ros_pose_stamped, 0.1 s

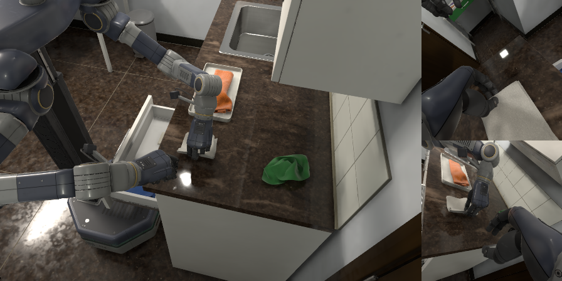R 460 -272 1078, 15 22 -96, 55 79 26, 29, tips 14 25 125, 24 69 126, 6 69 125, -10 40 66, -21 39 60. L 501 -89 953, 0 6 -100, -1 100 6, 0, tips 16 -43 122, 23 -57 125, 6 -56 124, -10 -43 56, -22 -42 51. Base. Camera 658 -655 1761, -11 61 -79, 97 23 3
right_pose: {position: {x: 0.4597, y: -0.2724, z: 1.0784}, orientation: {x: 0.295, y: 0.946, z: 0.127, w: 0.039}}
right_gripper: {position: 0.0294}
right_thumb: {thumb_x: 0.0145, thumb_y: 0.0248, thumb_z: 0.1245}
right_index: {index_x: 0.0235, index_y: 0.0692, index_z: 0.1255}
right_middle: {middle_x: 0.0063, middle_y: 0.0691, middle_z: 0.1254}
right_ring: {ring_x: -0.0099, ring_y: 0.0401, ring_z: 0.0658}
right_little: {little_x: -0.0214, little_y: 0.0388, little_z: 0.0595}
left_pose: {position: {x: 0.5005, y: -0.0888, z: 0.9526}, orientation: {x: 0.006, y: -1.000, z: -0.028, w: 0.001}}
left_gripper: {position: 0.0000}
left_thumb: {thumb_x: 0.0158, thumb_y: -0.0425, thumb_z: 0.1223}
left_index: {index_x: 0.0229, index_y: -0.0575, index_z: 0.1246}
left_middle: {middle_x: 0.0063, middle_y: -0.0565, middle_z: 0.1239}
left_ring: {ring_x: -0.0099, ring_y: -0.0430, ring_z: 0.0559}
left_little: {little_x: -0.0218, little_y: -0.0416, little_z: 0.0508}
base: {forward: 0.0000, left: 0.0000, turn_left: 0.000}

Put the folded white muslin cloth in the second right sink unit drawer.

right_pose: {position: {x: 0.4598, y: -0.2725, z: 1.0784}, orientation: {x: 0.295, y: 0.946, z: 0.127, w: 0.039}}
right_gripper: {position: 0.0296}
right_thumb: {thumb_x: 0.0147, thumb_y: 0.0248, thumb_z: 0.1245}
right_index: {index_x: 0.0235, index_y: 0.0685, index_z: 0.1255}
right_middle: {middle_x: 0.0063, middle_y: 0.0683, middle_z: 0.1254}
right_ring: {ring_x: -0.0099, ring_y: 0.0402, ring_z: 0.0651}
right_little: {little_x: -0.0209, little_y: 0.0390, little_z: 0.0594}
left_pose: {position: {x: 0.4997, y: -0.0845, z: 0.9709}, orientation: {x: 0.006, y: -1.000, z: -0.028, w: 0.001}}
left_gripper: {position: 0.0005}
left_thumb: {thumb_x: 0.0167, thumb_y: -0.0556, thumb_z: 0.1170}
left_index: {index_x: 0.0217, index_y: -0.0496, index_z: 0.1217}
left_middle: {middle_x: 0.0058, middle_y: -0.0498, middle_z: 0.1208}
left_ring: {ring_x: -0.0100, ring_y: -0.0432, ring_z: 0.0558}
left_little: {little_x: -0.0214, little_y: -0.0416, little_z: 0.0507}
base: {forward: -0.0002, left: 0.0000, turn_left: 0.000}
